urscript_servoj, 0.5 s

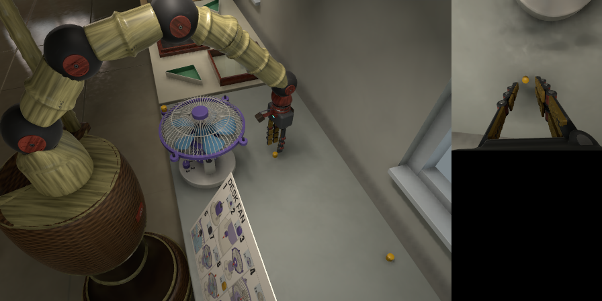R joints -28 45 27 65 0 43 -3, 652 325 829, -1 0 -100, -50 86 0, 40. Torso joints 269. Base. Camera 569 -473 1684, -9 66 -75, 99 9 -5
servoj([-0.4804, 0.7930, 0.4646, 1.1361, 0.0003, 0.7497, -0.0475])
rq_move(178)
set_torso([0.269])
set_base([0.000, 0.000, 0.0000])

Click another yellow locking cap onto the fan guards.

servoj([-0.4777, 0.8201, 0.4753, 1.1261, -0.0065, 0.7132, -0.0448])
rq_move(241)
set_base([0.000, 0.000, 0.0002])
